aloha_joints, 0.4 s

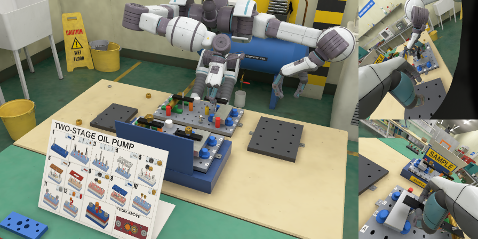R joints 141 9 -100 102 64 -84 102, 720 196 100, 4 2 -100, 99 -10 3, 8, tips 24 37 133, 26 76 135, 9 55 79. L joints 124 69 -70 79 120 -95 -64, 717 501 197, -1 1 -100, -17 99 1, 40, tips 21 -28 153, 33 -88 155, 9 -88 155. Torso joints 287. Base. Camera 2013 506 877, -78 -29 -55, -35 94 -1
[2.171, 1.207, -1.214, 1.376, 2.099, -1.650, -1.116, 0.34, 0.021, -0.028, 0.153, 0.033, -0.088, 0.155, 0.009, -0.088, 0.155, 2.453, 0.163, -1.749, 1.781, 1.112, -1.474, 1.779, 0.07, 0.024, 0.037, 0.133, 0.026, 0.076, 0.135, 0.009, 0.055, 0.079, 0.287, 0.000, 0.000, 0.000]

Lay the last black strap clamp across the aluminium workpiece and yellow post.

[2.171, 1.207, -1.214, 1.377, 2.099, -1.650, -1.116, 0.34, 0.022, -0.027, 0.153, 0.033, -0.088, 0.155, 0.009, -0.088, 0.155, 2.444, 0.160, -1.757, 1.783, 1.097, -1.476, 1.788, 0.00, 0.025, 0.048, 0.129, 0.028, 0.066, 0.130, 0.009, 0.056, 0.079, 0.287, 0.000, 0.000, 0.000]
